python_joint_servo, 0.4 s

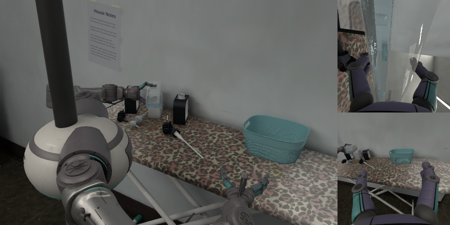R joints 98 72 66 113 33 -26 -40, 374 -131 906, 47 88 0, 88 -47 0, 83, tips 0 -50 96, 8 49 97, -8 49 97. L joints 103 124 66 91 6 -42 74, 252 499 872, 98 -18 -2, 3 4 100, 51, tips 0 31 96, 8 -32 97, -8 -32 97. Torso joints 184. Camera 87 -763 1385, 16 89 -42, 98 -18 -1
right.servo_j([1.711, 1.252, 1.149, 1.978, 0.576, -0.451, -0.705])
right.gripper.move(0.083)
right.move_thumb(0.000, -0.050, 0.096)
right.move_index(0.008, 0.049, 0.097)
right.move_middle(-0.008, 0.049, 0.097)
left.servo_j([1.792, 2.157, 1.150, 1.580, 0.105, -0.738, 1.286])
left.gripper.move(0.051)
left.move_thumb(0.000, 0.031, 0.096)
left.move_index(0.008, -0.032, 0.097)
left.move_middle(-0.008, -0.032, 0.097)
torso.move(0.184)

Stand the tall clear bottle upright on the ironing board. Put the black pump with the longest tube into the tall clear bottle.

left.servo_j([1.822, 2.162, 1.123, 1.575, 0.099, -0.742, 1.239])
left.gripper.move(0.037)
left.move_thumb(0.000, 0.007, 0.090)
left.move_index(0.008, -0.010, 0.093)
left.move_middle(-0.008, -0.010, 0.093)
